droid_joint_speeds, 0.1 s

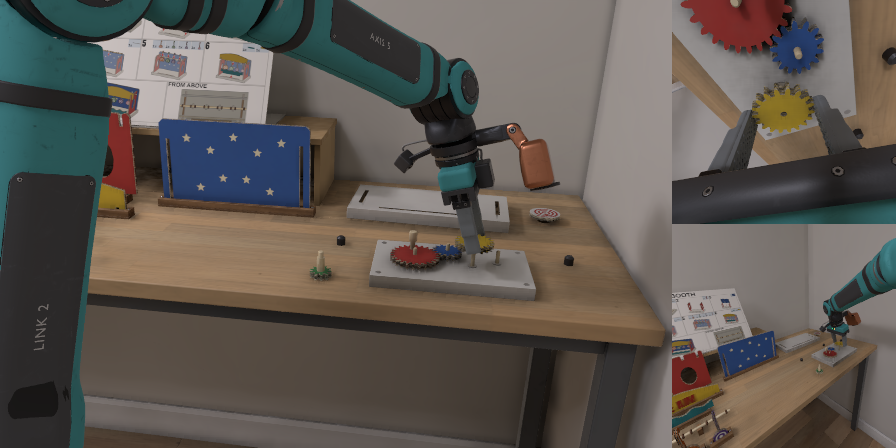R joints 24 8 103 -17 61 70, 664 -338 848, 2 -30 -96, 100 5 0, 57. Camera -252 -441 1210, 88 31 -36, 34 -94 2

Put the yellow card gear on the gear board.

[0.01, 0.02, 0.04, -0.01, -0.05, 0.01, 0.55]
